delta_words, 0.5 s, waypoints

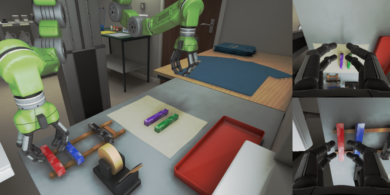R -271 364 356, 0 100 0, 69 0 73, 28, tips 18 -22 146, 18 22 146, -18 22 146, -18 -22 146. L 163 257 716, 0 100 0, 72 0 -70, 23, tips 18 20 147, 18 -19 146, -18 -19 146, -18 19 146. Base. Camera 425, 1 48 88, 100 -1 0

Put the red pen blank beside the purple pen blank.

R right 2 down 30 near 1 tipaway 0 open 1t500500500i500500500m500500500r500499500 L right 0 open 1t500500500i500500500m500500500r500501500 B500500500
